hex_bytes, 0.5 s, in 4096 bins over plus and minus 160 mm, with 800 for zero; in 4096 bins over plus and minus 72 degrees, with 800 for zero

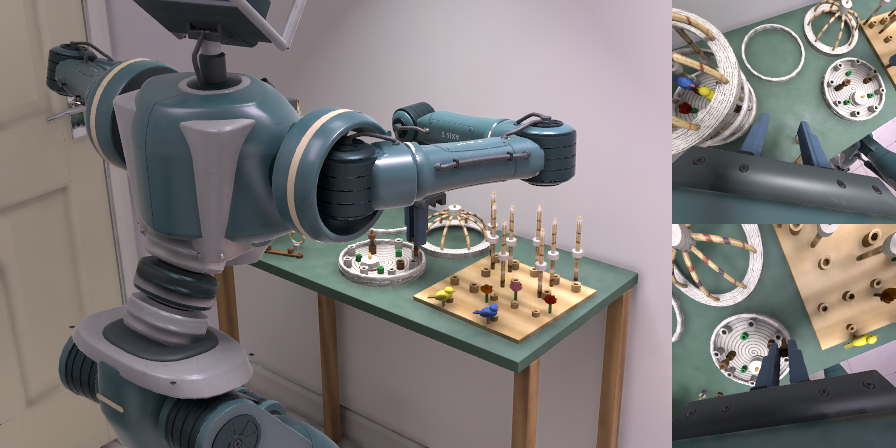R 112 784 1668, 1 100 0, 53 0 -85, 12. L -102 754 1849, 54 84 9, 15 0 -99, 40. Base. Camera 864, -2 41 91, 100 4 0

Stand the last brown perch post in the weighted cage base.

7566C6889800800800E9C800800800800800800A21800800800
